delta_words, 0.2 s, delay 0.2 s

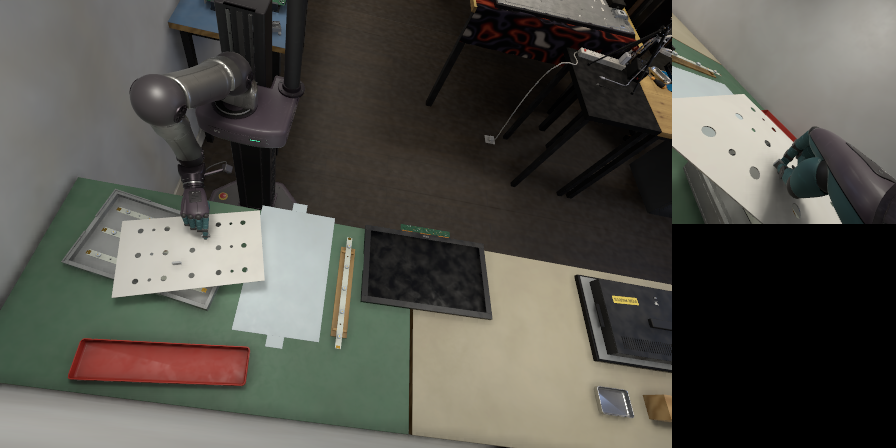R -240 995 461, 6 87 -50, 24 -50 -83, 0, tips 17 52 119, 15 64 125, 7 45 62, -10 43 56, -22 42 51. Base. Camera 1922, 15 87 46, 99 -16 0

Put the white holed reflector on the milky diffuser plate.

R right 69 up 1 near 8 ccw 22 open 1t505530478i514445459m500500500r499500500l501499500 B500500500
